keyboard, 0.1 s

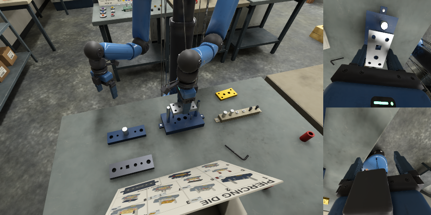R -294 554 565, -4 100 -6, -86 0 51, 94. L 81 518 435, 0 100 -2, -25 1 97, 56. Base. Camera 645, -2 77 64, 100 3 0

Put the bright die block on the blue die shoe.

L> f11 x10
